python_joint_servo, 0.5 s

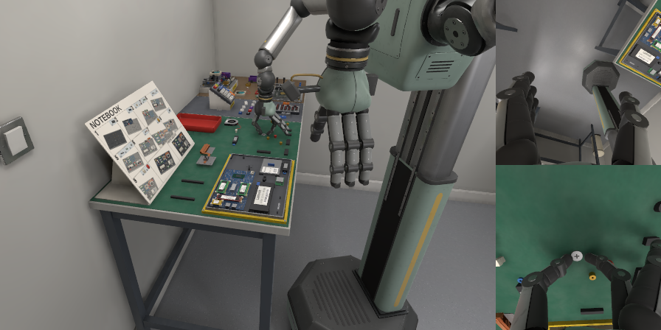R joints 78 79 -122 109 -48 -16 -44, 330 -445 18, 0 0 -100, -94 35 0, 18, tips 0 -18 145, 23 102 129, 0 17 147, -23 102 129. L joints 150 65 -138 128 -84 22 -126, 396 361 359, 0 0 -100, 1 -100 0, 126, tips 0 76 145, 23 -74 147, 0 -74 147, -23 -74 147. Torso joints 889. Base. Camera 615 798 620, -14 -84 -52, -99 17 0
right.servo_j([1.359, 1.376, -2.134, 1.909, -0.841, -0.274, -0.772])
right.gripper.move(0.018)
right.move_thumb(0.000, -0.018, 0.145)
right.move_index(0.023, 0.102, 0.129)
right.move_middle(0.000, 0.017, 0.147)
right.move_ring(-0.023, 0.102, 0.129)
left.servo_j([2.620, 1.140, -2.414, 2.232, -1.463, 0.385, -2.196])
left.gripper.move(0.126)
left.move_thumb(0.000, 0.076, 0.145)
left.move_index(0.023, -0.074, 0.147)
left.move_middle(0.000, -0.074, 0.147)
left.move_ring(-0.023, -0.074, 0.147)
torso.move(0.889)
base.move(0.000, 0.000, 0.000)

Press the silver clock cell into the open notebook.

right.servo_j([1.357, 1.379, -2.135, 1.911, -0.833, -0.280, -0.777])
right.gripper.move(0.004)
right.move_thumb(0.000, -0.010, 0.145)
right.move_middle(0.000, 0.013, 0.146)
left.servo_j([2.620, 1.140, -2.414, 2.231, -1.463, 0.385, -2.196])
